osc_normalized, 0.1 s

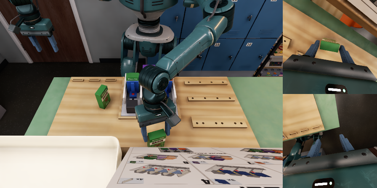R 401 -363 1043, -1 -1 -100, 18 -98 1, 62. L 653 153 953, 23 12 -97, 48 -88 0, 66. Base. Camera 903 164 1447, -63 -15 -76, -21 98 -1

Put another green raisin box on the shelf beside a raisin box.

[0.000, 0.000, 0.000, 0.000, 0.000, 0.000, -0.12, 0.000, 0.000, 0.000, 0.000, 0.000, 0.000, 0.04, 0.000, 0.000, 0.000]
